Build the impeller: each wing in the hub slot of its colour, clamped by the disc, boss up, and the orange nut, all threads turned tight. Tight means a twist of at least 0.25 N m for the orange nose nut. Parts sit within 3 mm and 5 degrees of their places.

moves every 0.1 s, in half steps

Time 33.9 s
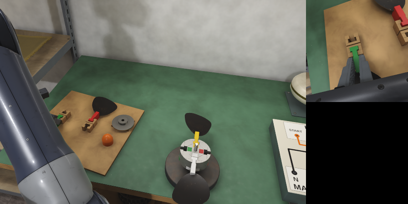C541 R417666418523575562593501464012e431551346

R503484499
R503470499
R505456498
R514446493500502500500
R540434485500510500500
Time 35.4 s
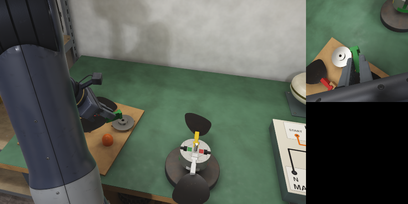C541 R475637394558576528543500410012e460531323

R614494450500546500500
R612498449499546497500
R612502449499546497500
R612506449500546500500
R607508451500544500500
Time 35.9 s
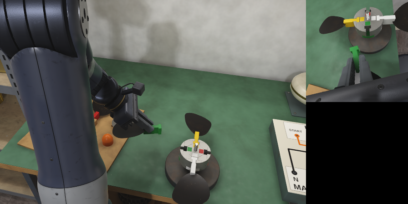C541 R505638380564577501502500400012e468531322

R596512455500540500500
R580514463501532498500
R557510475501524498500
R535506485500514500500
R517504492500506500500
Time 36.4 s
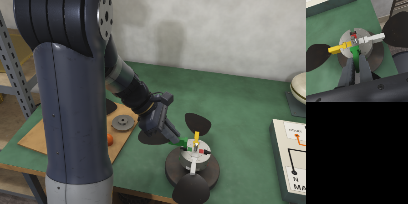C541 R521640373563577487479500402012e474532326

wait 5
R500500500
hold
hold
hold
R501500498
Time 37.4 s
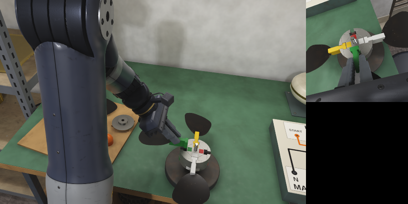C541 R521641373563576487479500402012e475532327

R501504498
R501510498
R501510498
R501508498
R501508498
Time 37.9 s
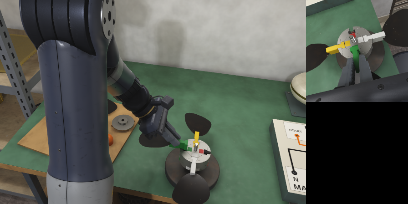C541 R521643373563576487479500402012e475533329

R501510498
R501510498
R501510498
R503510499
R501508498
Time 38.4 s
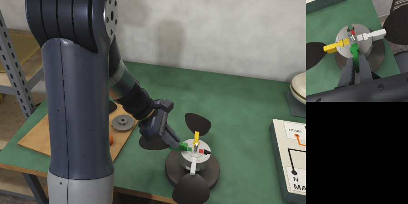C541 R521646373563577487479500402012e475533331

R501508498
R501510498
R501510498
R501508498
R501508498
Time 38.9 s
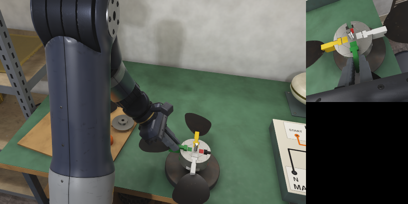C541 R521649373563576487479500402012e476534333

R501508498
R501510498
R501508498
hold
hold
R501500498
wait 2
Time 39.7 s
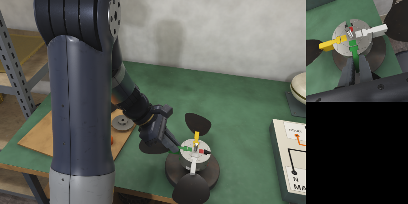C541 R521650373563576487479500402012e476535335

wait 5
R501500498500500500518
hold
hold
hold
R500496500
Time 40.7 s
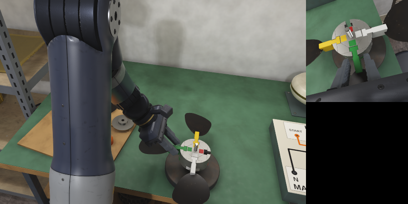C541 R521650373563576487479500402030e476535335

R501486498
R500472500500500500516
R497454503500498500500
R490438509500494500500
R471426522500482500500
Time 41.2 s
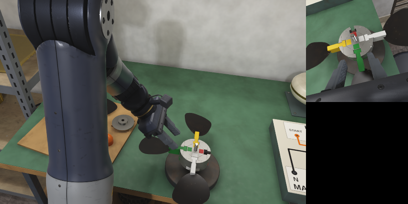C541 R521643373563576487481500402044e474532327

R451424537500468500500
R432440551500460500500
R420460563500454500500
R411484568500452500500
R406502568500452500500
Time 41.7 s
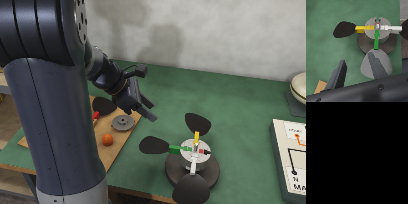C541 R501627388564576512519500402046e468529316

R406516570500452500500
R406528568500450500500
R407540566500450500500
R411548563501452503500
R413556562501450503500
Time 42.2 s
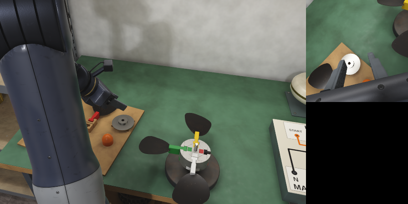C541 R475635406553576539560499420046e462532326

R418560557501450503500
R419568554499452502500
R426570548500454500500
R439566539502458501500
R455558528501466503500
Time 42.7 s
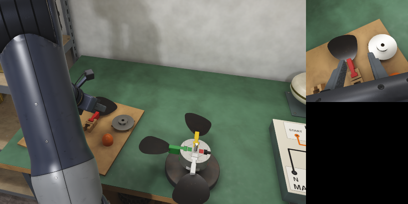C541 R455652421532575558588499453046e453539341

R470542519499476502500
R482526512499486502500
R492512503
hold
hold
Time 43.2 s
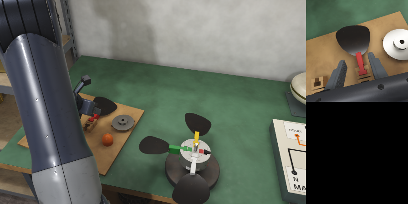C541 R450658424524576561593500463046e451543346

R503500499
R504502500500500500484
R506508505
R509514510
R510522513502500501500
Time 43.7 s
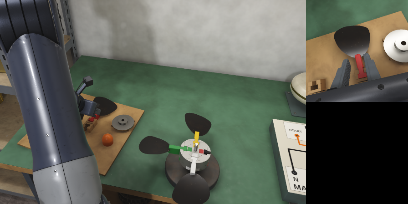C541 R451661426524576561593500463030e451544348

R509526510
R506526507
R504520502
R501510498
hold
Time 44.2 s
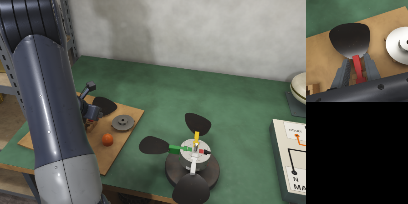C541 R452666427524575561593500463030e451548353

R501498498
R501498498500500500470
hold
hold
hold
hold
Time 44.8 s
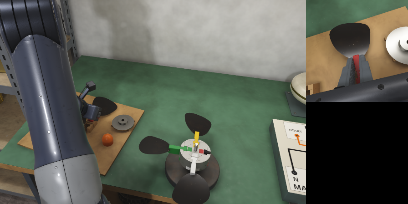C541 R452666427524575561593500463012e450548353

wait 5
R503498499
hold
hold
R503484499
R503468497
R506450496
R514438493500504500500
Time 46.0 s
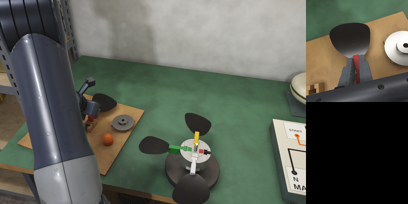C541 R452660427524575561593500463012e452544349

R536424483500514500500
R561416472500526500500
R583422460501536498500
R597434454501544498500
R611446448501550498500
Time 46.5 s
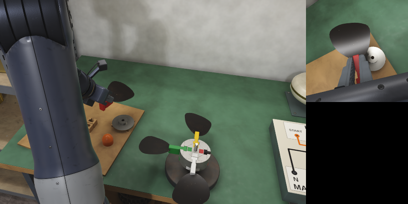C541 R470640419539575553581500441012e461534332

R616458446501550498500
R617470445501550498500
R616476442501550498500
R618482441499550497500
R618490441499550497500
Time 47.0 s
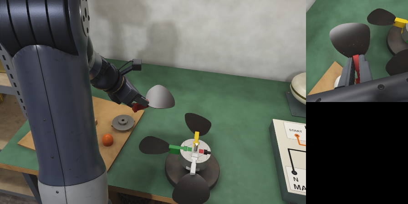C541 R501632403559575530545500411012e469531324

R617498443501550498500
R616504442501550498500
R616510440499550497500
R614516441500548496500
R601522446502544496500
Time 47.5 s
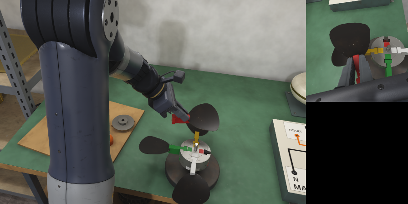C541 R532634387566575501501500400012e477533328

R583524456501538498500
R560520468499528497500
R537514481499516497500
R517506492501508498500
hold
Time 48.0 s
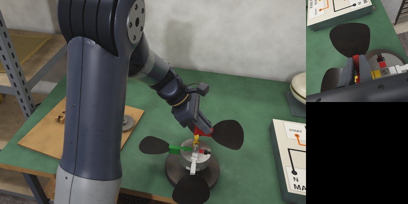C541 R546639380566574486479500402012e484536334

R501498498
hold
R500500496
R505500485
R509500469
R512502448
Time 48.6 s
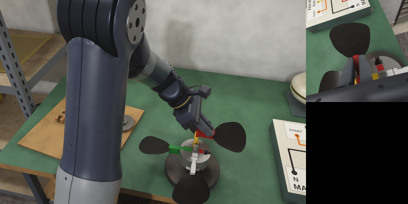C541 R547639377566574486479500402012e484535332

R515504437
R513508447
R508514466
R504510486
hold
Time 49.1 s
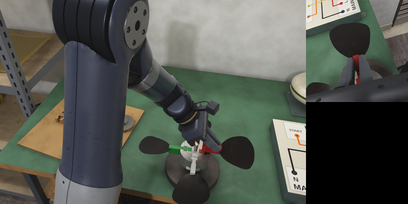C541 R549641366566574486479500402012e485533327

R500500500
hold
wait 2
R501498498
R503500497
R508502497
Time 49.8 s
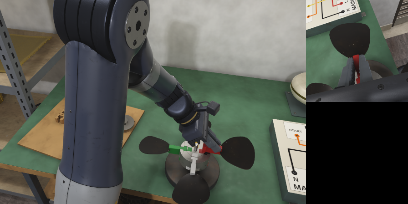C541 R550642366566574486479500402012e485533328

R508504497
R508502497
R508502497
R506504496
R502506496
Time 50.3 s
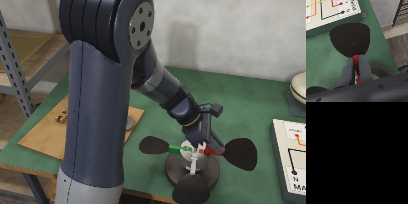C541 R552643365566574486479500402012e486534328

R501508498
R500510500
R500512500
R500516500
R500500500
